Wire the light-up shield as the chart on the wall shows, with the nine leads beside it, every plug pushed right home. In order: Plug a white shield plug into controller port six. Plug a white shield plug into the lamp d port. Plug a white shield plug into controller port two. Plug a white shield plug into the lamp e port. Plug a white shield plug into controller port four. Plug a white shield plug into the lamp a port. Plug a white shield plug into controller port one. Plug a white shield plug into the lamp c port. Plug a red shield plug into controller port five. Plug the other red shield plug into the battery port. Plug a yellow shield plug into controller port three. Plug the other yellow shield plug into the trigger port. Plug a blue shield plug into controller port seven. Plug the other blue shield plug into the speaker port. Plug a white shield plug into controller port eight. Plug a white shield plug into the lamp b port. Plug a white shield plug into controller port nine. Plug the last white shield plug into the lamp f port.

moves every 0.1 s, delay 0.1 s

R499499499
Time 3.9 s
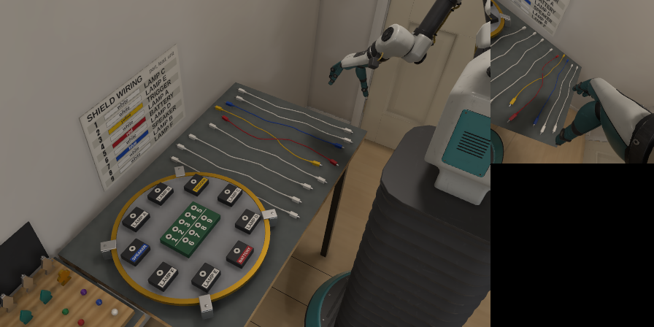C546 R582722548500600500417500556096t515488623i521606624m504606625r487607622l472604602e660624561

Rm500498500
Ri498500500m500481499r500489501l500498501
Ri496500500m500456485r500458494l502476507
Ri495500500m502444462r502436467l506446496
Rm502458456r503448447l507438468
Ri498500500m502481468r502475456l504461454
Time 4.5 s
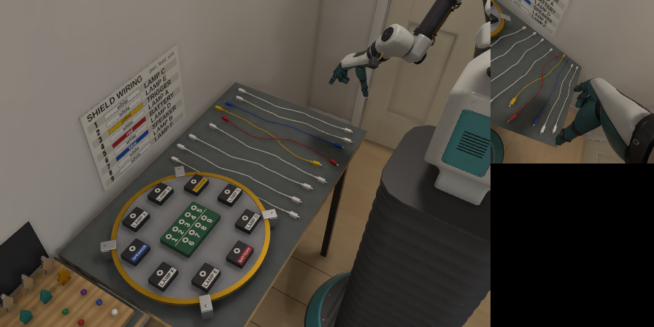C546 R582722548500600500417500556076t515488623i517605624m505553600r488551604l476564606e660624561

Rl502488462
Rm500499493
Rt500501500i499499500m500500495r500501495l501501494
R499498498t500511501i499489501l500500498
R500497498t500514501
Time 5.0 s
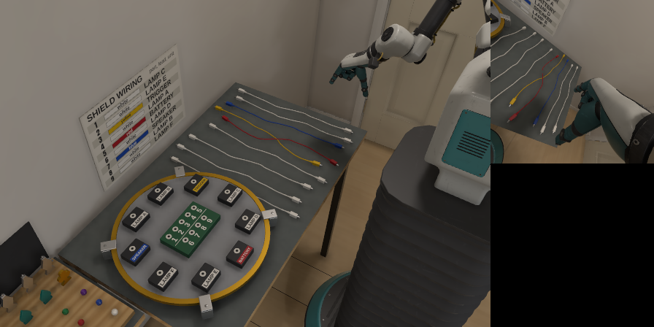C546 R582722548500600500417500556070t515489623i515604624m506544575r490540568l479539560e660624561

Rt500515501i500485501
Rt500513500i500487500
R499498499t499513500i500487500
Rt500513500i500488500
Rt500512500i500488500
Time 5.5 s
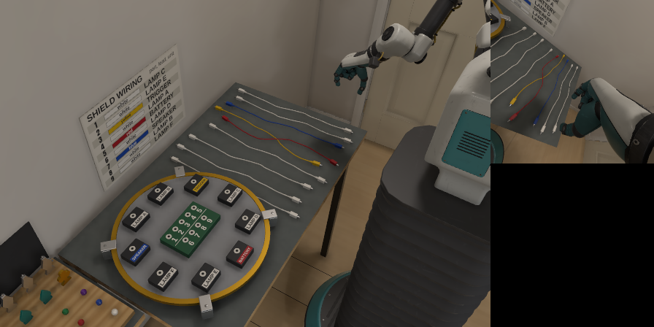C546 R582722548500600500417500556037t515511624i515582625m506544574r490540566l478539560e661624561

Rt500510500i500488500
Rt500509500i500493500
R499499498t500507500i500495500
R499498497t500503500i500496500
Rt500499500i500498500
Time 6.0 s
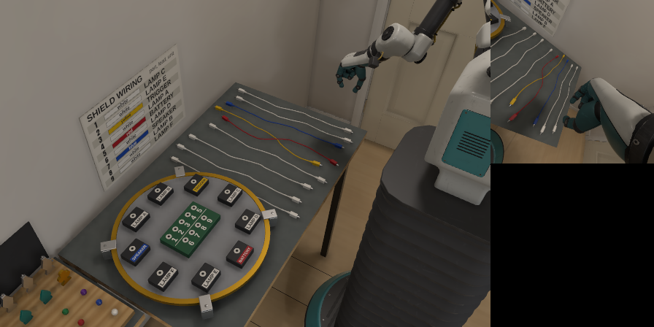C546 R582722548500600500417500556017t515525624i515570625m506543574r490540566l478539560e661624561

R499498498t501507498i501491498m500500499r500500498l501500499
Rt500501500i500498500m500500501r500500499l501500500
Rt501508498i501493498m500500499r500500499l500500499
Rt501511497i502490497m500500497r500500497l500500497
Rt499498501i499503501m500500501r500500501l500500501 B500499505
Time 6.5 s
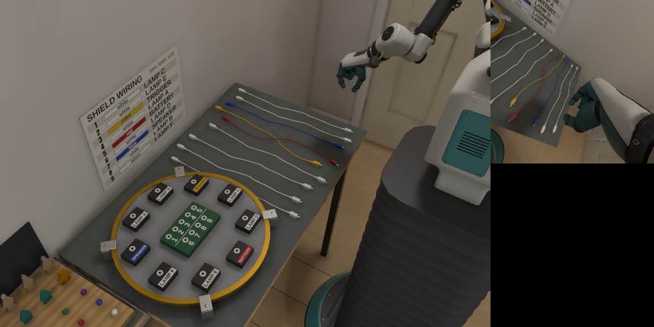C546 R582722548500600500417500556008t516530623i516562624m506543573r490540565l479539559e660623561

Rt499494502m500500502 B500498513
R499499499r500500502l500500502 B499497522
B499495531
B499494539
B499493547
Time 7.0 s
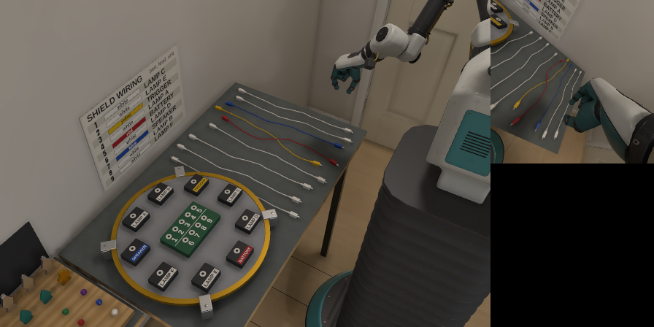C546 R576721545500600500413500550013t515527625i515567626m506543575r490540566l478539560e655623563

B499492555
B499490562
B498489569
B498489574
B498488579
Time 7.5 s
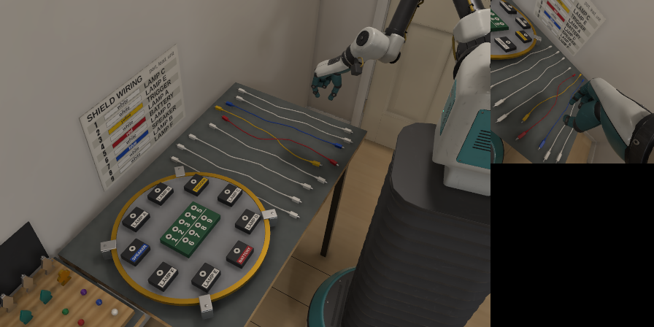C546 R559722535500600500405500530014t515526625i515567626m506543575r490540566l478539560e634623569

B499487581
B498487586
B499487586
B498486589
B499486588
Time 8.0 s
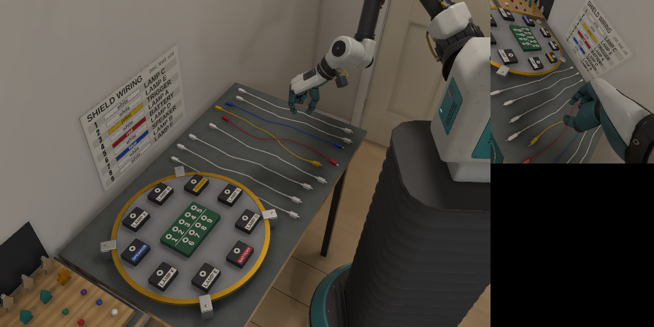C546 R540722516500600500400500501014t515526625i515567626m506543575r490540566l478539560e602623570

B498487586
B499487585
B498488581
B499488579
B498489574
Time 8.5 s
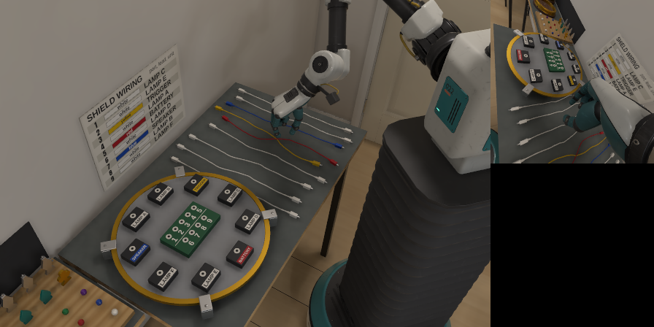C546 R528722492500600500404500471014t515526625i515567626m506543575r490540566l478539560e570623562

B499489568
B498490562
B499492555
B499493547
B499494539
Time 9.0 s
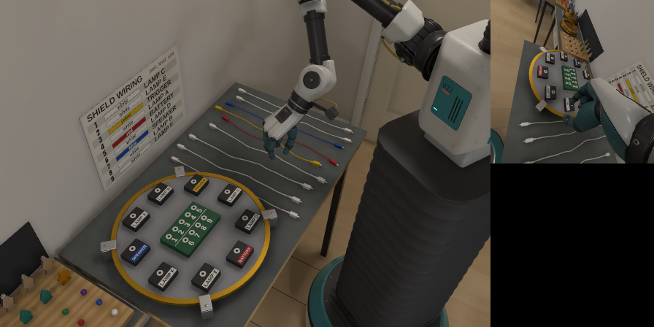C546 R523722472500600500413500451014t515526625i515567626m506543575r490540566l478539560e548623549

B499495530
B499497522
B500498513
hold
hold
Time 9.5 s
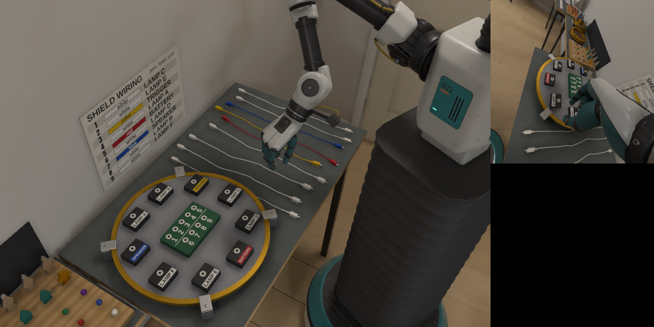C546 R523722464500600500418500443014t515526625i515567626m506543575r490540566l478539560e540623541

hold
hold
R500499500
R497501503501501499500
R494502506
R492504510501501498500
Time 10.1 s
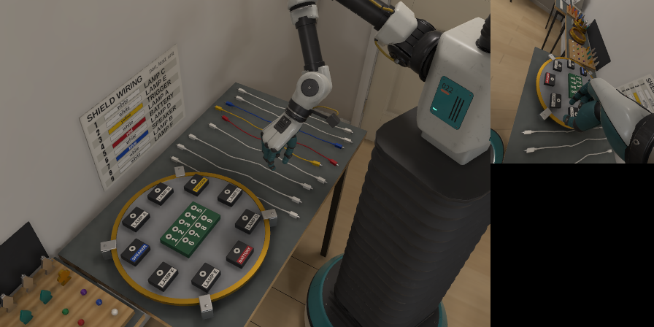C546 R522722464501600500417501444014t515526625i515567626m506543575r490540566l478539560e540624542

R491506513501501496500
R490509516501501495500
R489511518501502494500
R489514520501501493500
R491517521500501492500
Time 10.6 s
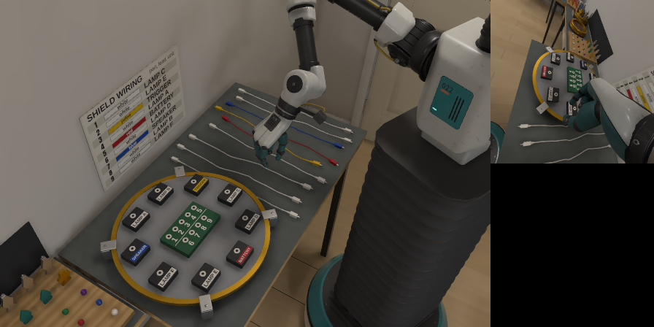C546 R518726471507600502417507445014t515526625i515567626m506543575r490540566l478539560e542632552

R493520521498500491500
R497522520496499490500
R500524518494498489500
R503525515492497490500
R505526512490497490500
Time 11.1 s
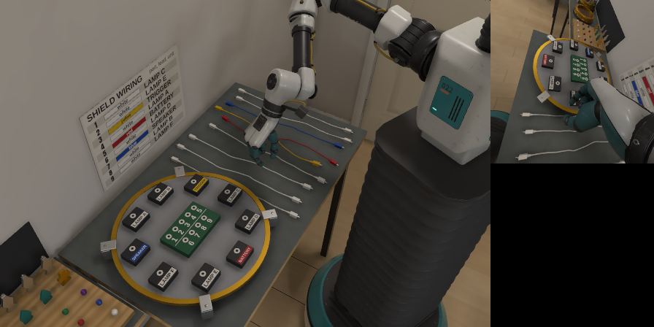C546 R515735481522597497419517444014t515526625i515567626m506543575r490540566l478539560e549649566

R508526508488496491500
R510526504487496492500e526548515
R512524500486497493500e523543510
R512522497486497494500e523539506
R512520493486498496500e524541504
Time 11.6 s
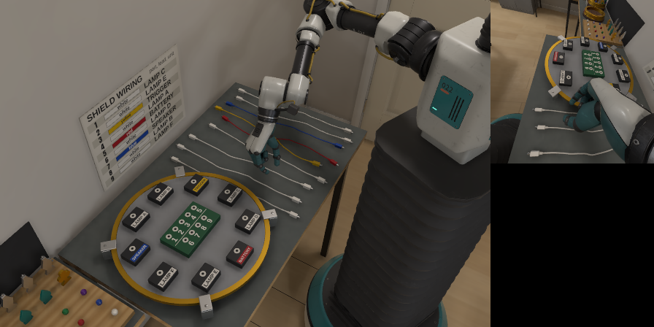C546 R520748485537591480425517436014t515526625i515567626m506543575r490540566l478539560e560672574

R512519491486498497500e523538501
R511516490487499498500e521533499
R510512491488499499500
R509510491490500499500
R507507492492500500500
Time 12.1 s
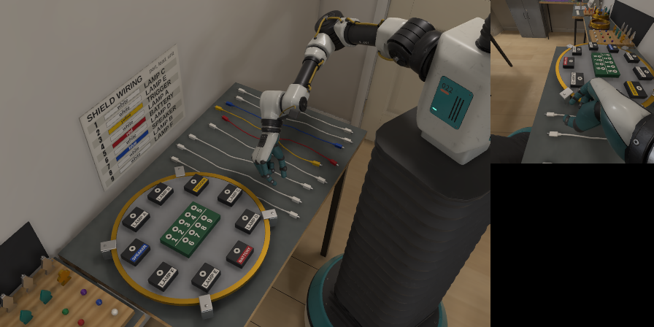C546 R525756481542583462427506432014t515526625i515567626m506543575r490540566l478539560e571690575

R505505493494500500500
hold
R501501497
hold
R500499498500500500500
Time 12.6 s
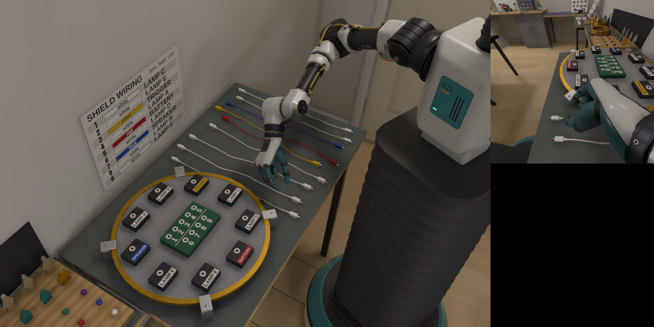C546 R527758478542579455427500432014t515526625i515567626m506543575r490540566l478539560e575695574

hold
hold
R501502498500499500500
R502506497500498500500
R504513494500495500500
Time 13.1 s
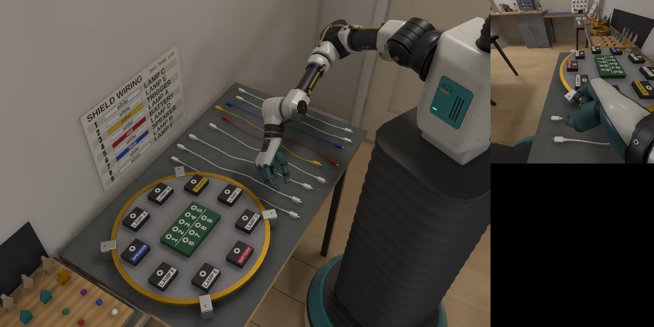C546 R527759478542579455427500431014t515526625i515567626m506543575r490540566l478539560e575696574

R506518490501492500500
R508523487500490500500
R509525485500489500500
R510527485500488500500
R510526485500488500500
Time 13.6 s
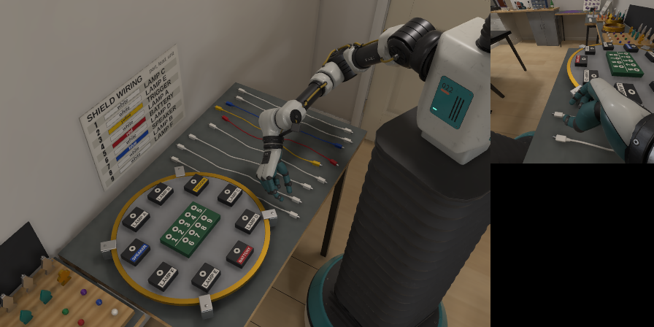C546 R530767475547579460436500423014t515526625i515567626m506543575r490540566l478539560e582714563

R509523487500490500500
R508519490500493500500
R506515493
R505512495501498500500
R502508496m500501501
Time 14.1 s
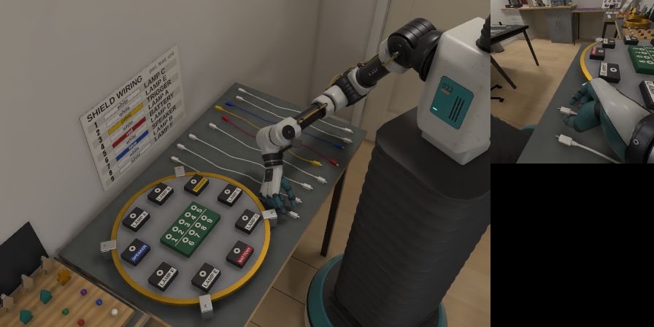C546 R534778470553578467448499415013t515526625i515567626m506543574r490540566l478539560e586726550

R501505496
Rm500502501
R499500497500500500500
hold
hold
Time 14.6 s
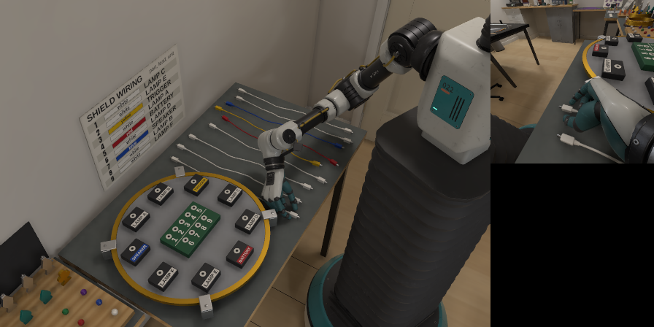C546 R535781469552579467448499415014t515526625i515567626m506543573r490540566l478539560e587727548

Rt499506500i500493500
Rm500500501
Ri501493500
Rt499506499i501492499
Rt499506500i501493500
Ri501494500
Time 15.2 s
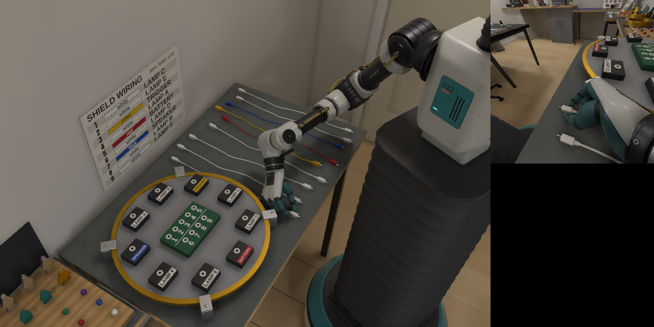C546 R535781469552579467448499415004t516531625i516559626m507543573r490540566l478539560e587727548

Rt499505498i501495498
Rt500514494i503485493m500501498r500501498l501500498
Rt501523490i504477488m500500497r500500497
Rt502525490i505476488m500500497r500500497l501501497
Ri504476489m500500497r500500497
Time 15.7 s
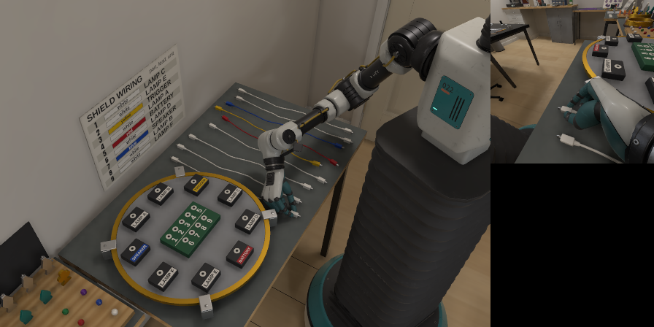C546 R535781469552579467448499415000t516534624i517555625m507543571r490540565l479539558e587727548

Ri504477489m500500497r500500497l501500498
Rt502525490m500500497r500500497l500500498
Rm500500497r500500497l500500498
Rt501518494i503483493m500500497l500500498
Rt501517494i503484493m500501498r500501497l500501498
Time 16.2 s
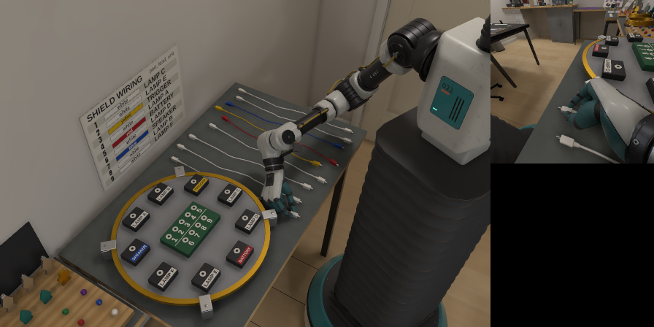C546 R535781469553579468448500414000t516534624i516555625m507542566r490540560l479540554e587728547

Rt501511497i502490496m500501498l500501498
Rr500501498l500501498
R500499500m500501499r500501498
Rm500501499l500501499
hold
Rm500501499r499502499
hold
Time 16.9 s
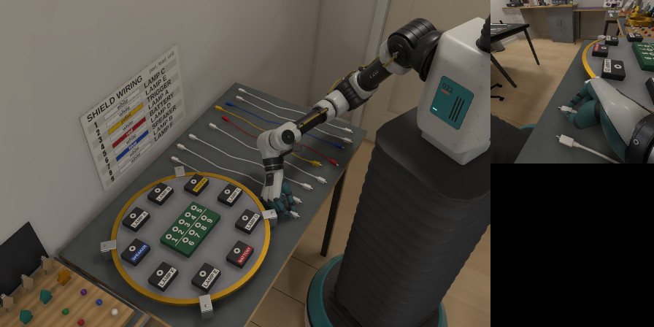C546 R535781469553579468448500414001t516534624i516556625m507545563r490542556l478542551e587728548

hold
R500496499
R499493500
R497487501
R495482502500499501500
R492476503500498504500
R489471504500496507500
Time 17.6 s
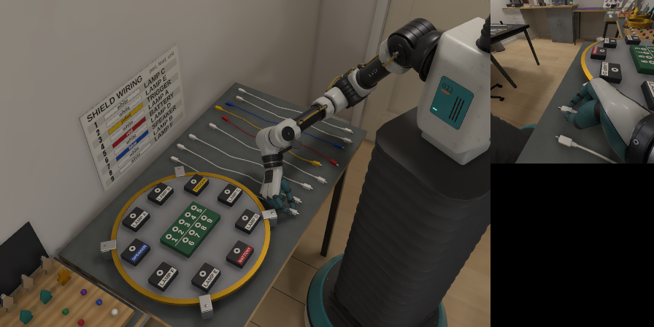C546 R534777470553579468448500414002t516534624i517556625m507545563r490543556l478542551e585726550

R486469504500493510500
R483468503500491513500
R480470501500490516500
R478473500500490517500
R476477497500489518500
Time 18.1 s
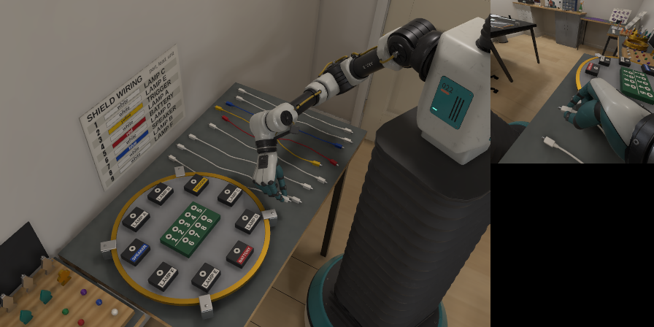C546 R526764472542587473459492409002t516534624i517556625m507545563r490543556l478542551e577718557

R475482495499490519500
R473486491499490520500
R473490489498491520500
R471493485498492520500
R470496483498492520500t502512496i502488496
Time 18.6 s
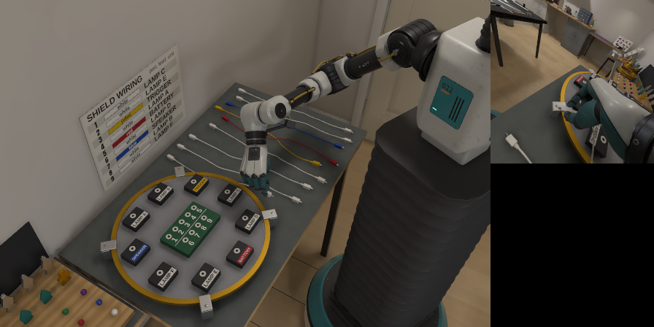C546 R513757470517596477478481404002t516534624i517556625m507545563r490543556l478542551e571717553

R469498480498492521500t501511496i501489496
R470499477499492521500
R471500476499492521500t501512496i502487495
R472499475500491520500t501511497i502489496
R472497477500491520500
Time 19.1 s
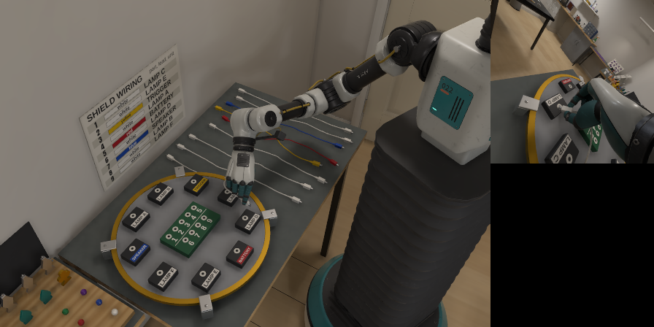C546 R498756461489596475498474403002t517534624i516556625m507545563r490543556l478542551e568725537

R472496478500490520500
R472495480500491520500
R472494481501491520500
R471493482501491520500
R471493483501491520500
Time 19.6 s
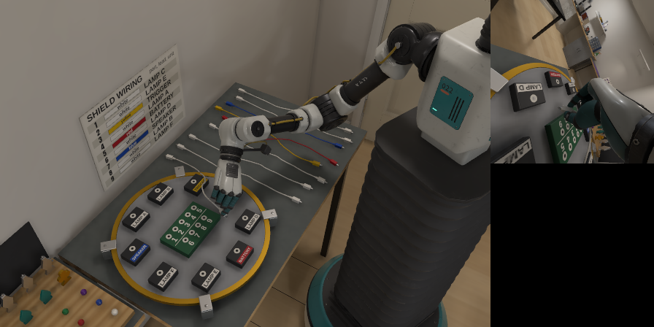C546 R483755451463589471521478405002t517534624i516556625m507545563r490543556l478542551e563727522

R470493483500492521500
R471493483500492521500
R472495481500492520500
R474497481501493519500
R479502482501494517500t501512496i502487495
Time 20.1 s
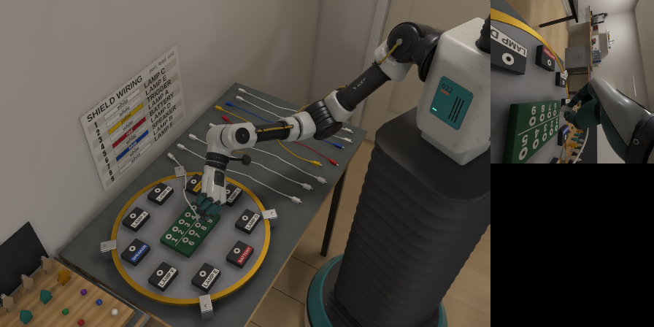C546 R468752443441573465540488409002t517534624i516556625m507545563r490543556l478542551e557725511

R485506485501495514500t501515495i502485494
R491510489501497509500t502517494i503483493
R496511493501498506500t501511497i502489496
R499509497
R501506499
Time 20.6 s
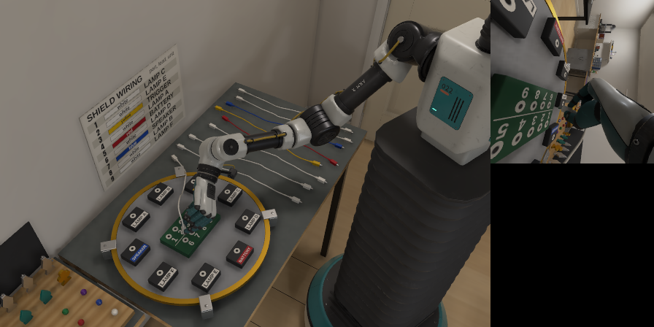C546 R460756436431561462547498412001t517534624i516556625m507545563r490543556l478542551e554722503

hold
hold
hold
hold
hold
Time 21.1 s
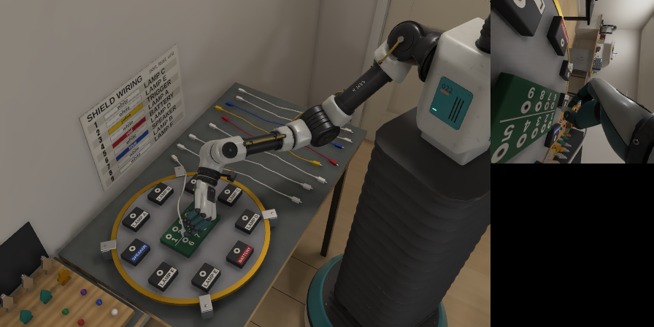C546 R460758436430561462548499412002t517534624i516556625m507545563r490543556l478542551e555722502

hold
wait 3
R502497499
hold
hold
R502498500
